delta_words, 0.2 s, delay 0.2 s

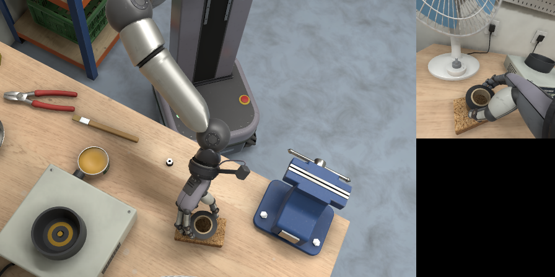R 93 938 212, 36 80 -47, -80 0 -60, 55, tips 13 7 105, 20 74 106, 5 74 105, -8 36 47. Camera 1002, 10 91 40, 99 -11 0

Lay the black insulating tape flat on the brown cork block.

R down 15 tipaway 0 close 14t500504500i500498500m500497500r500500500
